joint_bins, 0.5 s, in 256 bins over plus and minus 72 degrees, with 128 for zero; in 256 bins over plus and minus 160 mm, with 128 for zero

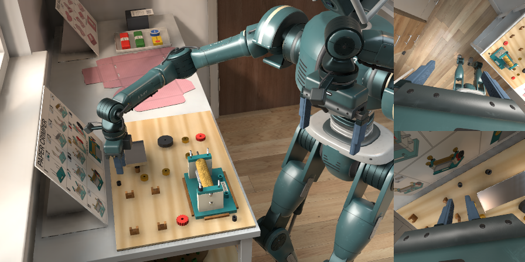R joints 59 49 -59 64 -110 87 55, 537 -412 91, -1 1 -100, -71 -71 0, 28. L joints 138 44 -107 96 -55 104 -129, 405 217 478, 0 0 -100, 0 -100 0, 110. Torso joints 414. Base. Camera 1103 657 1065, -51 -63 -58, -75 66 -4

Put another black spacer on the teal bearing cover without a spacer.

127 124 127 115 127 122 120 64 128 128 128 128 128 128 128 255 128 128 128 128
